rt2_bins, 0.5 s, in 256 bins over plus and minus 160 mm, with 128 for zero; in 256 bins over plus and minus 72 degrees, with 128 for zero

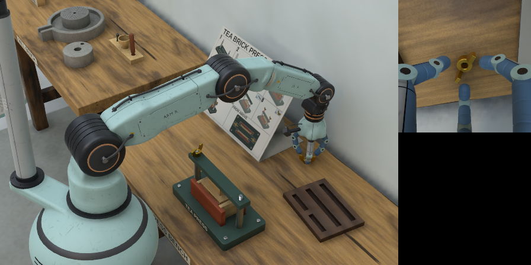R 593 -322 835, -1 0 -100, 92 39 -1, 46, tips 0 -30 147, 27 16 147, -27 15 146. Base. Camera -746 -792 2060, 64 43 -63, 55 -84 -1

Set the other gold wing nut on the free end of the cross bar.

0 128 129 115 128 128 128 172 128 128 128 128 128 128 128 128 128 128 128 128
